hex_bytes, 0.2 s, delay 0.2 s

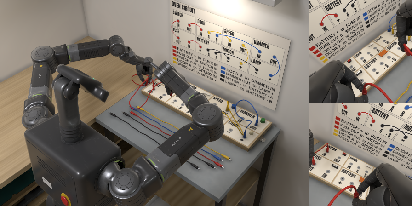R 23 1005 1245, -20 97 16, 67 1 75, 0, tips 15 36 124, 17 56 126, 7 44 64, -10 43 57, -22 41 52. L -85 1021 1345, 10 96 -25, -84 -5 -53, 0, tips 15 -36 124, 16 -57 126, 7 -44 68, -10 -41 60, -21 -40 55. Base. Camera 1186, -3 65 76, 100 5 0

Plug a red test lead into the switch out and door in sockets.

8D29588898009787F6FFF8008008008008008008008008008008008008008008007CB6B67C380B971854FFF800800800800800800800800800800800800800800800800800800
